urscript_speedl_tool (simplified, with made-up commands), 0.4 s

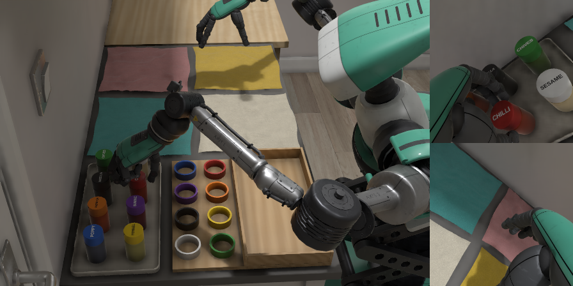R 33 702 1296, 0 100 0, -100 0 -7, 96, tips 15 -12 123, 21 106 124, 4 106 125, -13 107 122, -28 104 102. L -154 790 862, 0 100 0, 100 0 7, 41, tips 15 -19 124, 24 -74 125, 6 -75 125, -10 -40 66, -22 -39 60. Base. Camera 863, 1 63 78, 100 -1 0

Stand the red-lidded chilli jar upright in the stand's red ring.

right: speedl(in_tool([0.000, 0.000, 0.000, 0.00, 0.00, 0.00]), a=5)
right: rq_move(0)
right: set_thumb([0.000, 0.000, 0.000])
right: set_index([0.000, 0.000, 0.000])
right: set_middle([0.000, 0.000, 0.000])
right: set_ring([0.000, 0.000, 0.000])
right: set_little([0.000, 0.000, 0.000])
left: speedl(in_tool([0.000, 0.000, 0.000, 0.00, 0.00, 0.00]), a=5)
left: rq_move(173)
left: set_thumb([0.000, -0.004, 0.000])
left: set_index([0.000, 0.011, 0.000])
left: set_middle([0.000, 0.012, 0.000])
left: set_ring([0.000, 0.000, 0.000])
left: set_little([0.000, 0.000, 0.000])
set_base([0.000, 0.000, 0.000])
